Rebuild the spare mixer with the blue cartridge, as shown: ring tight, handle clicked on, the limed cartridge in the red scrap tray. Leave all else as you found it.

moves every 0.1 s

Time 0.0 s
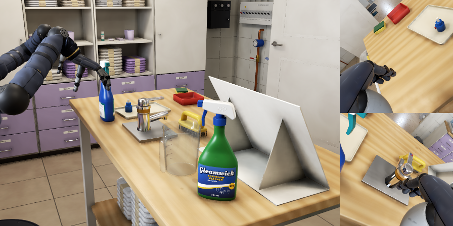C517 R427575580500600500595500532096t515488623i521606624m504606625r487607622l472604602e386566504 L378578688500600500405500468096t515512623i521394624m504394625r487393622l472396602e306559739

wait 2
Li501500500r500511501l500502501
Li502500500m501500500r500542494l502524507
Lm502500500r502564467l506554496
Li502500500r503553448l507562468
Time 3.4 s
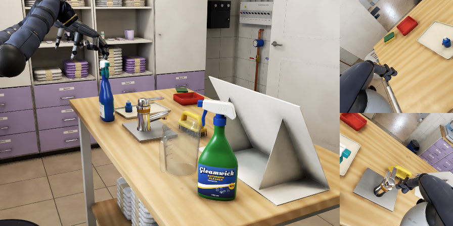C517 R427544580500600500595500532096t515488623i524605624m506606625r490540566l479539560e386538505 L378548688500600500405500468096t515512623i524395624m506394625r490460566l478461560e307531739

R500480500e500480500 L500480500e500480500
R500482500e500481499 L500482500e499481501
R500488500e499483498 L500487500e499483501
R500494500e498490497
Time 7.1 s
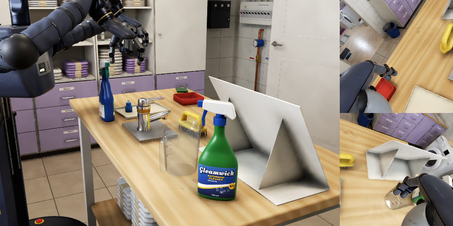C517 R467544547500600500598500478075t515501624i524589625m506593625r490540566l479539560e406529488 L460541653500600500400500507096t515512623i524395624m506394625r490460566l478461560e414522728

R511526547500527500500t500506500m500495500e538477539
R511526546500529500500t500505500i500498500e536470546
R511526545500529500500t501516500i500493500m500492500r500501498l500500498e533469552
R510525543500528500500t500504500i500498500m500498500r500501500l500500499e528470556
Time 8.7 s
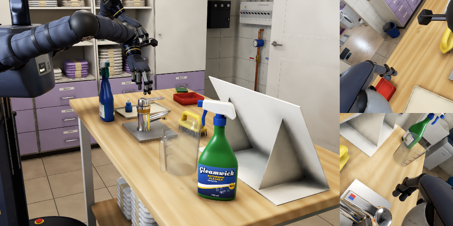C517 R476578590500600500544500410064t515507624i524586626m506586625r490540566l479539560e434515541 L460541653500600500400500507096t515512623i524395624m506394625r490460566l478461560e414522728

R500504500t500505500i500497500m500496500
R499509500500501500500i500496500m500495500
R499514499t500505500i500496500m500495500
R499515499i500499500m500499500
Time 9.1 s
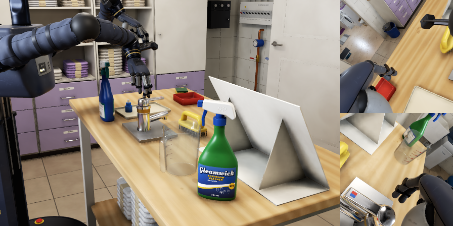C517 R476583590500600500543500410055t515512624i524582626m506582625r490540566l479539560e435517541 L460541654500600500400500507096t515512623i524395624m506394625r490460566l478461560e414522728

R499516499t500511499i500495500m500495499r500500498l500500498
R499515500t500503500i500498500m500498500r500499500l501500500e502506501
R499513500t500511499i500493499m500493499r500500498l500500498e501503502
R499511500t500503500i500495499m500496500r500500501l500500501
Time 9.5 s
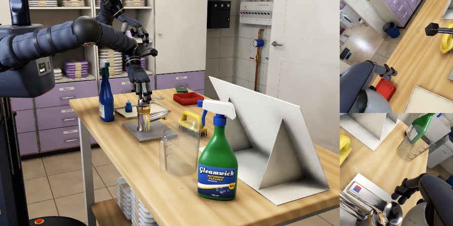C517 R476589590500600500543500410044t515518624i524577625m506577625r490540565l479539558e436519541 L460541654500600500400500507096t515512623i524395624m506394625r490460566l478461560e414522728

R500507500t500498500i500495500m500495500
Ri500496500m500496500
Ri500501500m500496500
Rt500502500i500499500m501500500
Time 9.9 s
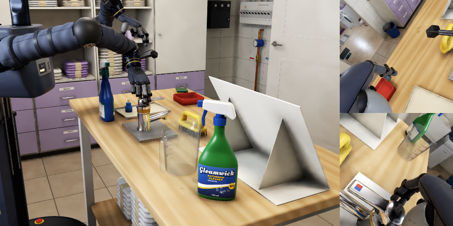C517 R476590590500600500543500410043t515516624i524574625m506573625r490540566l478539560e436520542 L460541653500600500400500507096t515512623i524395624m506394625r490460566l478461560e414522728

Rt501514498i500495499m500496499r500500498l501500499
Rt502524495i499489498m500491497r500500497l501500497
Rt503534490i498484497m499484495
R500498500t505547479i497475492m499476490r500500497
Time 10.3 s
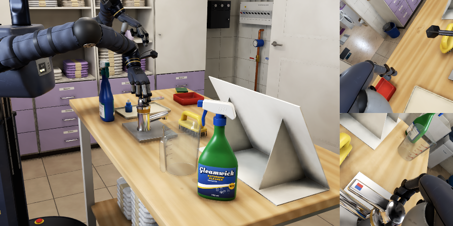C517 R476590590500600500543500410038t515520624i523573625m506572625r490540563l479539557e436520542 L460541654500600500400500507096t515512623i524395624m506394625r490460566l478461560e414522728

R500497500t506549477i497474492m499475489r500500497l501500498
R500495500t507551475i497472490m500473488l501501498
R500492499i497471490r500500497l500501498
R500490499l500500498
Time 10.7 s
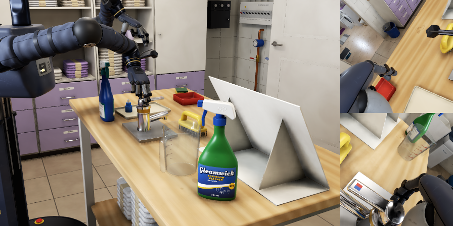C517 R476589590500600500543500410037t515520624i523572625m509572625r490540560l479540555e436520541 L461541653500600500400500507096t515512623i524395624m506394625r490460566l478461560e414522728

R500486500t507552474m497473488r500501497l500500498
R499489500
R500491500r500501498l500501498
R501491500
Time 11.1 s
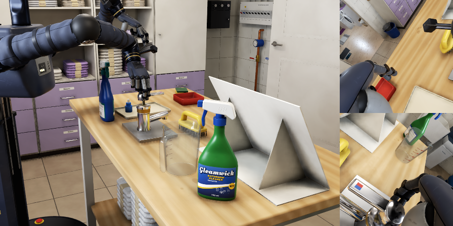C517 R476584590500600500543500410037t515520624i523572625m506571625r490541558l479541552e435518541 L460541654500600500400500507096t515512623i524395624m506394625r490460566l478461560e414522728

R500492500r499501498
R499495500
Rl500501499
hold
Rr500502499
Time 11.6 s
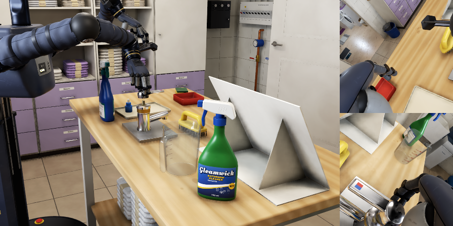C517 R476583590500600500543500410037t515520624i523572625m506571625r490542556l478542551e435517541 L460541654500600500400500507096t515512623i524395624m506394625r490460566l478461560e414522728

R500499499t506550476i498474492m499476490
R500494497t504543482i499478494m500480492
R501491494t503536487i499481495m500483494
R503497486t502532490i498483496m501485495
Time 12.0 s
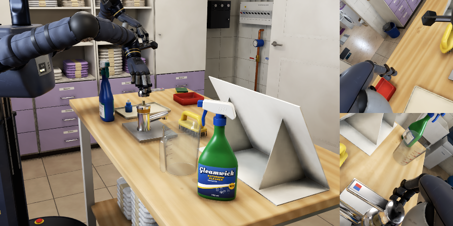C517 R476580588500600500543500410037t515521624i525572625m506571625r490543555l478542551e434516540 L460541654500600500400500507096t515512623i524395624m506394625r490460566l478461560e414522728

R505507477t502529491i497484496m500486495
R507519469t502527492i497485496m500487495
R508527463t502526493i498486497m500488496e496511474
R508531462t502525493e495512474
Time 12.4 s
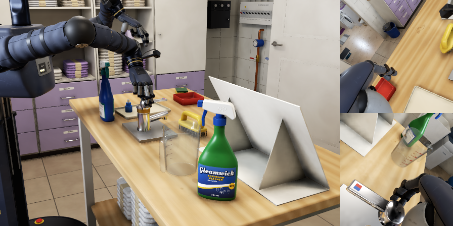C517 R480590574500600500543500410037t515520624i524572625m505571625r490543555l478542551e433519530 L461541653500600500400500507096t515512623i524395624m506394625r490460566l478461560e414522728

R508529464t501524494i498487497e495513476
R507528467m501489497e495512479
R506526470t501523494
R506524473
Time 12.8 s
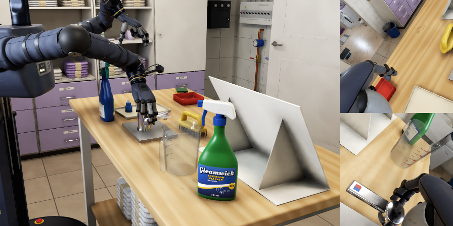C517 R483602560500600500543500410038t514520624i524572625m506572625r490543555l478542551e431525521 L460541654500600500400500507096t515512623i524395624m506394625r490460566l478461560e414522728

R506522475i498488498
R505521478t502523495
R503520482
R502519487i498488497
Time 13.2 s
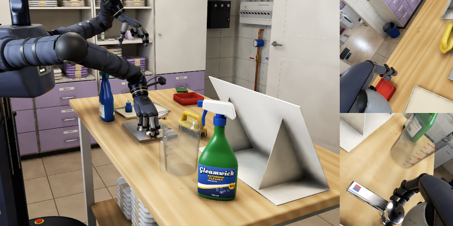C517 R485611551500600500543500410038t514520624i524572626m506572625r490543555l478542551e430530516 L460541653500600500400500507096t515512623i524395624m506394625r490460566l478461560e414522728

R502518491
R501516495
R500513498e501505501
R500510500e502503503
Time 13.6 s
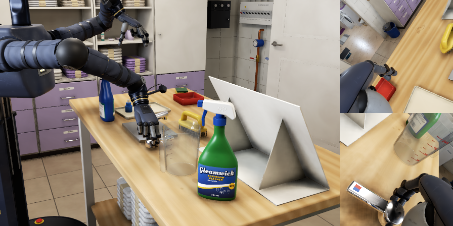C517 R486618549500600500543500410038t514519624i524572625m506571625r490543555l478542551e430534515 L460541653500600500400500507096t515512623i524395624m506394625r490460566l478461560e414522728

R500508500e502503503
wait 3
R500500500t502518496i499492498m500492497
Rt501506499i500497499m500497499
Rt500499500i500501500m500501500
Rt500498500i500502500m500502500
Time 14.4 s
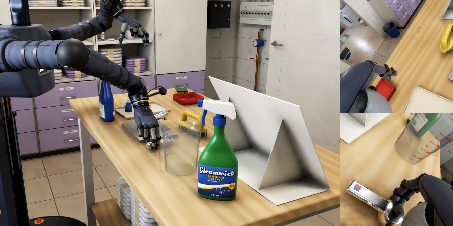C517 R486620549500600500543500410040t515518624i524573625m506572625r490543555l478542551e430535516 L460541654500600500400500507096t515512623i524395624m506394625r490460566l478461560e414522728

Rt500497500i499503500m500503500
Rt500496500i500504500m500504500
hold
Rt500499500r500498504l500499503
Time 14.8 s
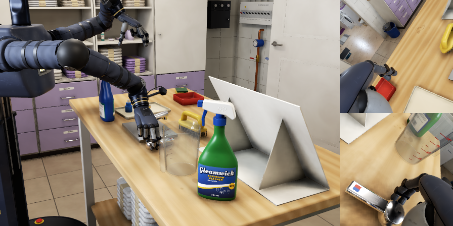C517 R486620549500600500543500410048t515514625i524577625m506576625r490543555l478542551e430535516 L460541654500600500400500507096t515512623i524395624m506394625r490460566l478461560e414522728

R500498500t500498500i500504500m500505500
R500491500t500491500i500511500m500512500r500498507l501498506
R499482501r500500504l500499503
R497474504m500507500r500500504l500500503
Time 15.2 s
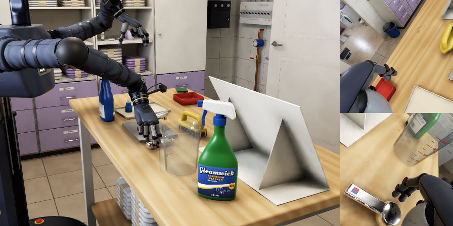C517 R486616549500600500543500410064t514508625i524586625m506586625r490541562l478540556e430533515 L460541654500600500400500507096t515512623i524395624m506394625r490460566l478461560e414522728

R494469509r500500502l500500502
R489467520r500500502e499482504
R484468530r500500502e502479512
R483470537l501500501
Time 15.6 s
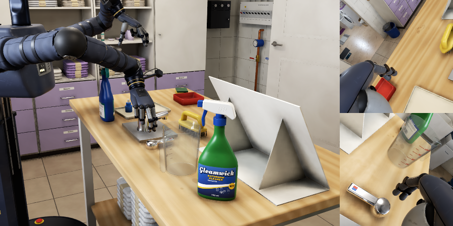C517 R481602557500600500543500410069t514505624i524588625m506588625r490541564l478540558e429525517 L460541653500600500400500507096t515512623i524395624m506394625r490460566l478461560e414522728

R484471540r500499501
R488472541r500499501
R493473540l500499501
R498476538e507488530
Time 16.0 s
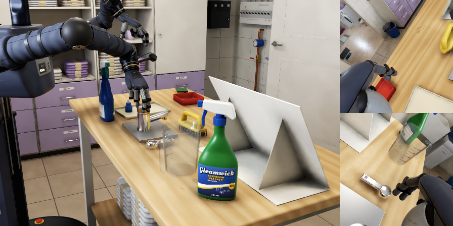C517 R476590575500600500543499410069t514505624i524588625m506588625r490540566l479540559e432519528 L460541654500600500400500507096t515512623i524395624m506394625r490460566l478461560e414522728

R501479536e506490530
R502487531e505495527
R502496524e505500522
R502508515e504505514
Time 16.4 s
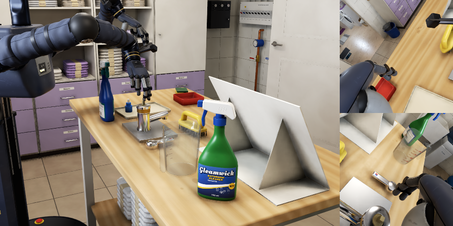C517 R476584587500600500543500410069t514505624i524588625m506588625r490540566l478539560e435517540 L460541654500600500400500507096t515512623i524395624m506394625r490460566l478461560e414522728

R501517506501500500500e504509507
R500520501
R500517500t501504500i499496500m500496500
R499514500i499495500m500495500
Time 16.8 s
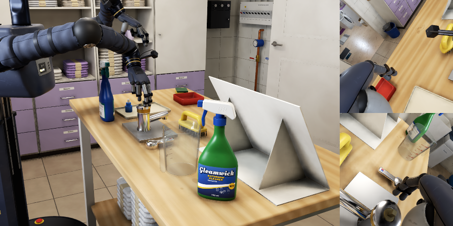C517 R476591590500600500543500410068t515505624i524588625m506588625r490540566l478539560e436521542 L460541653500600500400500507096t515512623i524395624m506394625r490460566l478461560e414522728

R500510500t500504500i500495500m500495500
Rt500504500i500495500m500495500
Rt500504500i500495500m500495500
Rt500504500i500495500m500495500
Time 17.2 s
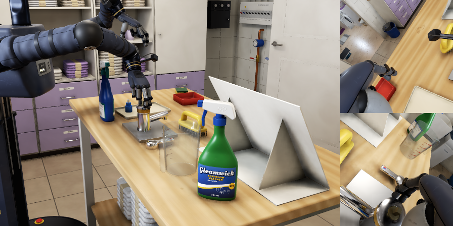C517 R476594590500600500543500410056t515510624i524581625m506581625r490540566l478539560e436523542 L460541654500600500400500507096t515512623i524395624m506394625r490460566l478461560e414522728

Rt500504500i500495500m500495500
Rt500499500i500499500m500499500
Rt500504500i500499500m500498500
Rt500509500i500497500m500497499r500500498l501501498
Rt501513499i499495500m500495499r500500497
R499499500l501501497
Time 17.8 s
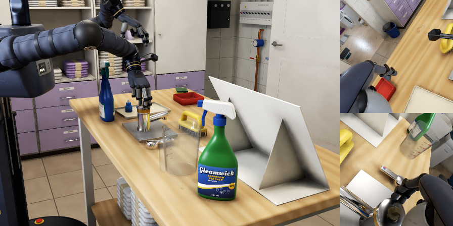C517 R476594590500600500543500410051t515513625i524579626m506579626r490540564l479540558e436522542 L460541654500600500400500507096t515512623i524395624m506394625r490460566l478461560e414522728

R500491500t501512498i499493499m500493498r500500497
R500483500r500500497l500500498
R500478500t500511499i500492499l500500498
R502477499t500512499i500493499r500500497l500500498
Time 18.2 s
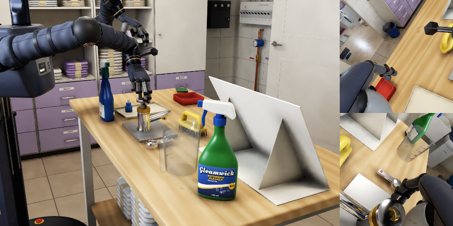C517 R476586590500600500543500410051t515512624i524578625m506578625r490540561l479540555e436520541 L460541654500600500400500507096t515512623i524395624m506394625r490460566l478461560e414522728

R508485496500502500500
R515497493500505500500i499494499m500494499r500501497l500501498
R521507490500510500500e503506508
R525513488500515500500
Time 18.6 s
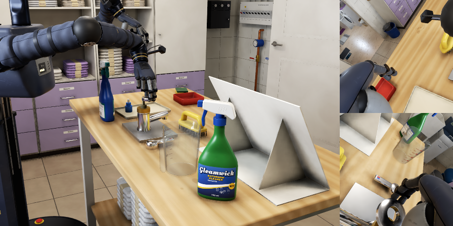C517 R484586587500600500533500405051t515512624i524578625m506578625r490541558l478541553e436519542 L460541653500600500400500507096t515512623i524395624m506394625r490460566l478461560e414522728

R525516488500517500500r500501498l500501498
R524517489500517500500
R521519490499517500500
R519522491499517500500r499501499
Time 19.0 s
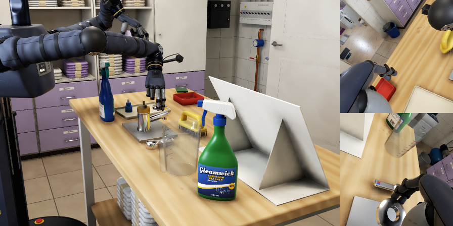C517 R494594582499600500507500400051t515512624i524578625m506578625r490542556l478542551e438528550 L460541654500600500400500507096t515512623i524395624m506394625r490460566l478461560e414522728

R516525492500517499500
R513527494500517499500e502532520
R510526496500516499500e501533521
R507525497500513499500e499530521
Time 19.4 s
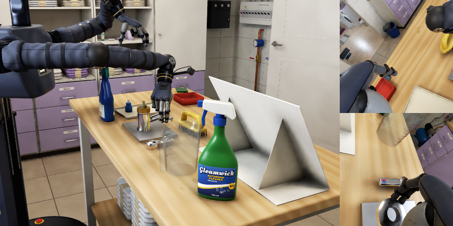C517 R499605580500600500482500402051t515512624i524578625m506578625r490542556l478542551e439541559 L460541654500600500400500507096t515512623i524395624m506394625r490460566l478461560e414522728

R504522498500509499500e498525516
R501521498500506500500e497520513
R500518499e498514510
R500513500e499510505
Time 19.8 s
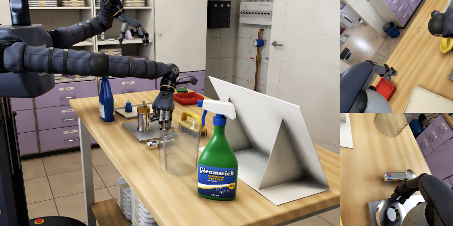C517 R500614579499600500475500403051t515512624i524578625m506578625r490542556l478542551e438550565 L460541654500600500400500507096t515512623i524395624m506394625r490460566l478461560e414522728

R500510500e499507503
R500508500
R500504500
hold
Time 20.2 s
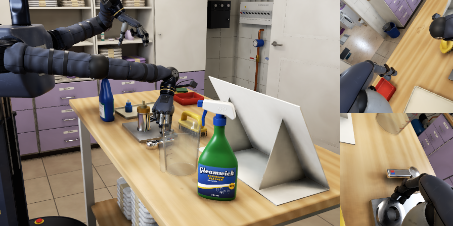C517 R500617579500600500475500403051t515512624i524578625m506578625r490542556l478542551e437552567 L460541654500600500400500507096t515512623i524395624m506394625r490460566l478461560e414522728

hold
R500500500t500507500i500497500m500497500
Rt500499500i500499500m500499500
Rt500499500i500502500m500502500
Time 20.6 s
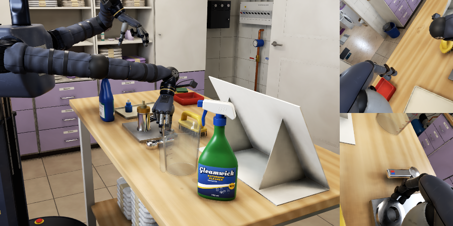C517 R500617579500600500475500403053t515511625i524578625m506578625r490542556l478542551e437552567 L460541654500600500400500507096t515512623i524395624m506394625r490460566l478461560e414522728

Rt500498500i500503500m500503500
Rt500497500i500504500m500504500
Rt500496500i500506500m500506500r500499502l500499501
Rt500498500m500507500r501497503l500500503
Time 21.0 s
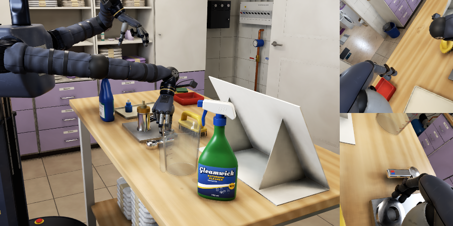C517 R500617580500600500475500403061t515508624i524583625m506583625r490541557l478541552e437552567 L460541654500600500400500507096t515512623i524395624m506394625r490460566l478461560e414522728

Rm500506500r500499506l500499504
R500495500t500499500i500502500m500506500r500499504l501497504
R500487500r500500503l501498505
R496478502m500501500r500500502
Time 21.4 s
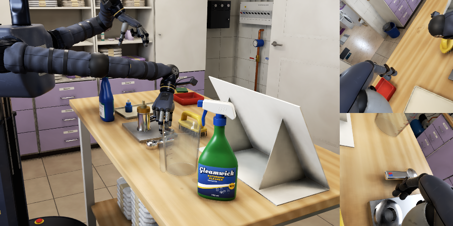C517 R500613580500600500475500403067t515507624i524586625m506590625r490540562l478539557e438551566 L460541654500600500400500507096t515512623i524395624m506394625r490460566l478461560e414522728

R487470505500498500500i500501500m500498500r500500502
R479465509500496500500r500500502l500500502
R473462512500495500500m500498500r500500502e502473472
R470463514500494500500r500500502e500466480
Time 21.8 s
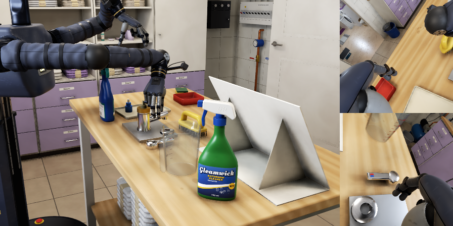C517 R490598584501600500481501402066t515506624i524587625m506587625r490540564l478539560e439542554 L460541653500600500400500507096t515512623i524395624m506394625r490460566l478461560e414522728

R469465514500494501500r500500502e497462485
R471469513500496501500e496465492
R476474511500497501500e495469496
R481485508500498501500e497480500
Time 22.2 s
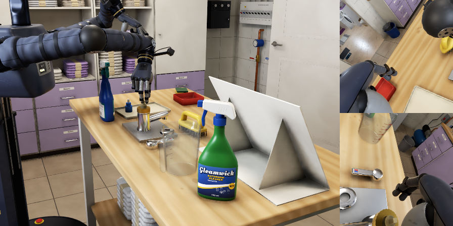C517 R478585589501600500487500401066t515506624i524587625m506587625r490540566l478539560e438526550 L460541654500600500400500507096t515512623i524395624m506394625r490460566l478461560e414522728

R488498506e498491501
R494511503e500497504
R498520501e500500504
R500522500e500500505
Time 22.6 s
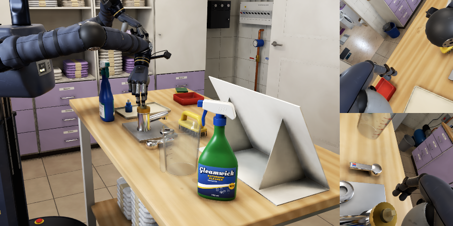C517 R476591590500600500488500401066t515506624i524587625m506587625r490540566l478539560e438524551 L460541654500600500400500507096t515512623i524395624m506394625r490460566l478461560e414522728

R500520500e500500506
R500515500t500505500i500495500m500495500e501503504
R500511500
R500508500i500495500m500495500
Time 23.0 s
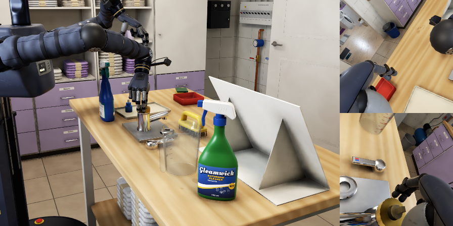C517 R476597590500600500487500401058t515510625i524583625m506583625r490540566l478539560e438525552 L460541654500600500400500507096t515512623i524395624m506394625r490460566l478461560e414522728

Rt500504500i500495500m500495500
Rt500504500i500495500m500495500
Rt500504500i500495500m500495500
Rt500504500i499500500m500499500
Rt500500499i500499500
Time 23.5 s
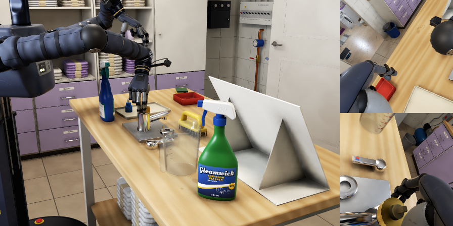C517 R476598590500600500488500401051t515514624i524579625m506579625r490540566l478539560e438526552 L460541653500600500400500507096t515512623i524395624m506394625r490460566l478461560e414522728

Rt501512498i499494499m500494498r500500499l501500499
Rt501523496i499487498m500488497r500500497l501500497
R500499500500496500500t502531493i498483497m499484496
R500499500500477500500r500500497
R500499500500456500500t502531492i498482496m500483495r500500497l501500497
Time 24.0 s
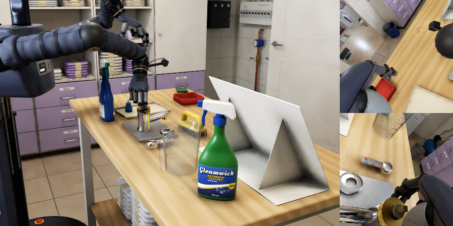C517 R476598590500600500511500401046t515517624i523578625m505577625r490540563l479539557e438525551 L461541654500600500400500507096t515512623i524395624m506394625r490460566l478461560e414522728

R500499500500447500500e493481472
R500499500501446500500i499482497r500500497
R500499500501446500500i499483497r500500497l500500498e488482463
R500499500500449499500
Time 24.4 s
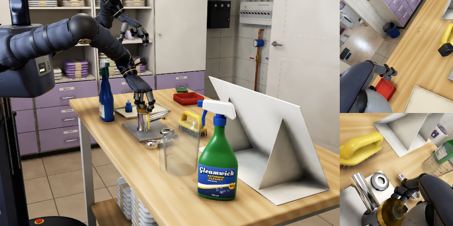C517 R476598590500600500580500440046t515516624i524577625m506577625r490540559l479539554e434517537 L460541653500600500400500507096t515512623i524395624m506394625r490460566l478461560e414522728

R499499500500468499500
R499499500500489500500m500484496r500501498l500501498
R500499501
hold
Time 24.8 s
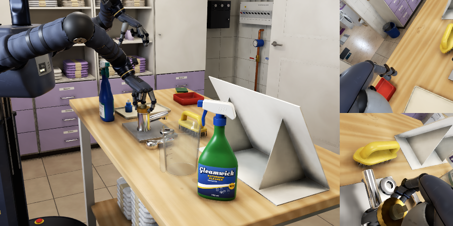C517 R476598590500600500590500457046t515516624i525577625m506577625r490540557l479540552e432516530 L461541654500600500400500507096t515512623i524395624m506394625r490460566l478461560e414522728

hold
Rr499502499l500501499
R500499501500499500500t501516497i499491499m500491498r500501500l500501500
R500499501500496500500t500501500i500500501m500500501r500499500l500500501
R503499493500495500500t500499500i500502500m500501500r500499501l500499501
